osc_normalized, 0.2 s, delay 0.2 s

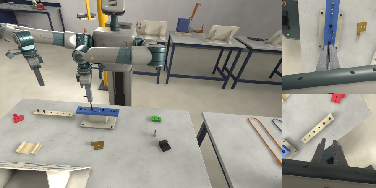R 443 -380 207, 0 0 -100, -74 -68 0, 24. L 525 -64 182, 0 0 -100, 97 25 0, 5. Base. Camera 1182 224 724, -81 0 -59, -5 100 6

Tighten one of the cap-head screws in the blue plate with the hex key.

[0.000, 0.000, 0.000, 0.000, 0.000, 0.000, 0.63, 0.002, 0.002, -0.004, -0.001, -0.012, 0.644, 1.00, 0.000, 0.000, 0.000]
